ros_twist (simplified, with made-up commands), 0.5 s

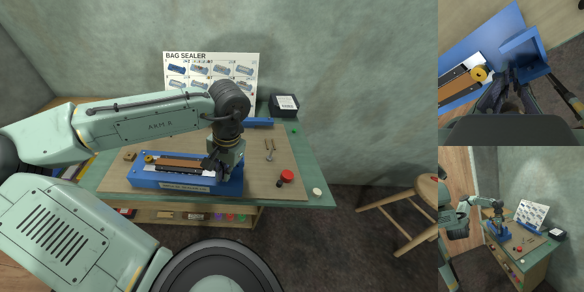R 520 -29 94, 0 1 -100, -61 -79 0, 5. Base. Camera 236 -3 519, 69 -2 -73, -4 -100 0

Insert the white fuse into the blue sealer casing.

twist: {linear: {x: 0.000, y: 0.000, z: -0.001}, angular: {x: 0.00, y: 0.00, z: 0.00}}
gripper: {position: 0.020}
cmd_vel: {linear: {x: 0.000, y: 0.000}, angular: {z: 0.000}}
